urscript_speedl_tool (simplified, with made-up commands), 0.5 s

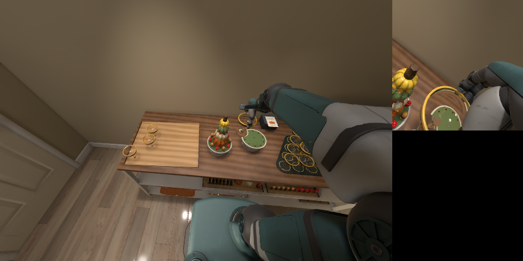R 244 437 435, -1 100 0, 19 0 98, 75, tips 15 1 124, 21 91 126, 4 90 125. Base. Camera 858, 0 77 64, 100 0 0

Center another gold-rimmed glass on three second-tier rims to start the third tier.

speedl(in_tool([-0.240, 0.047, -0.008, 0.00, 0.00, 0.53]), a=5)
rq_move(94)
set_thumb([0.000, 0.000, 0.000])
set_index([0.000, 0.000, 0.000])
set_middle([0.000, 0.000, 0.000])
set_base([0.000, 0.000, 0.000])
